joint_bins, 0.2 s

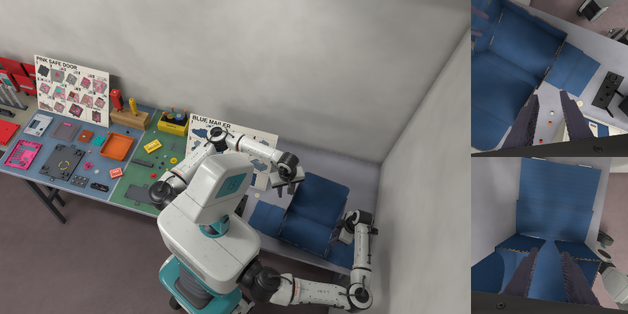R joints 72 57 -77 88 92 -85 103, 482 -303 83, -6 20 -98, -96 -28 0, 40. L joints 96 5 -79 86 -90 99 -44, 438 -51 242, 9 -4 -100, -80 59 -9, 37. Torso joints 377. Base. Camera -284 -373 1696, 41 34 -84, 66 -75 2

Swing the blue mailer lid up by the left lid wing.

125 127 127 127 126 131 127 49 126 138 136 121 137 125 175 107 128 128 128 128
